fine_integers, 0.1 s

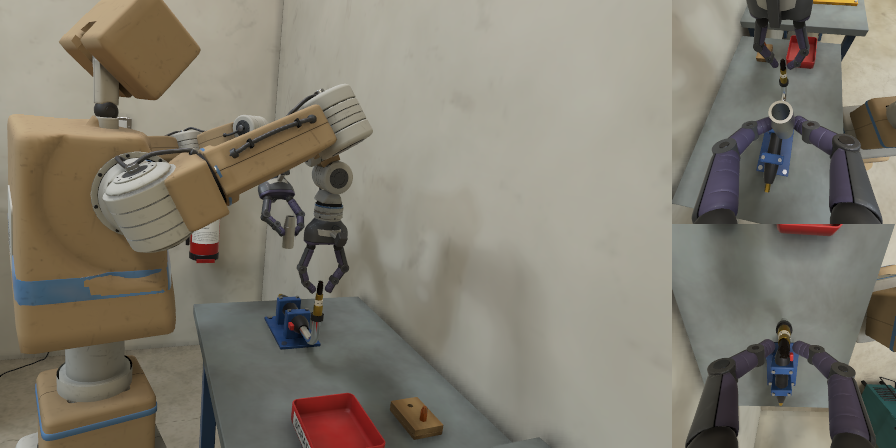R 417 -113 189, 0 0 -100, -97 24 0, 20, tips 0 -19 146, 0 18 146. L 425 56 267, -4 -71 -71, -100 5 0, 19, tips 0 17 145, 0 -19 146. Base. Camera -128 -883 537, 58 79 -22, 81 -57 10
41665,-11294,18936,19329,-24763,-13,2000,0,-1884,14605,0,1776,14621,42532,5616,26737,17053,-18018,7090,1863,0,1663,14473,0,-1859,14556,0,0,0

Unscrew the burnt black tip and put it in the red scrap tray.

41597,-11230,18974,12981,-28611,-22,1972,0,-1949,14539,0,1745,14610,42520,5616,26725,17064,-18029,7078,388,0,-2344,11866,0,3734,9459,7,3,0
